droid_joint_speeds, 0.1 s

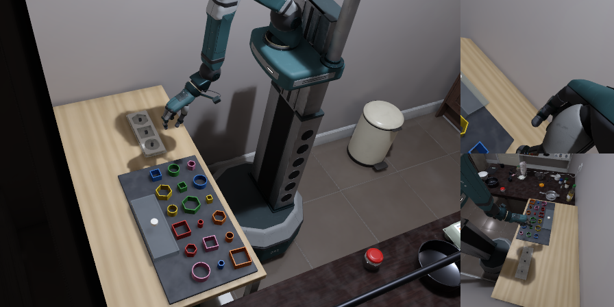R joints -11 44 132 -48 2, 534 110 1043, 25 7 -97, 95 16 26, 19, tips 16 23 124, 16 69 125, 6 43 74. Torso joints 862. Base. Camera 1026 1269 2287, -37 -57 -73, -89 43 12

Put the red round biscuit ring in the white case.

[-0.50, 0.02, -0.48, 0.68, 0.02, 0.81, -0.006, -0.050, 0.007, -0.006, 0.072, 0.007, 0.000, 0.001, 0.016, 0.000, 0.000, 0.000, 0.00]
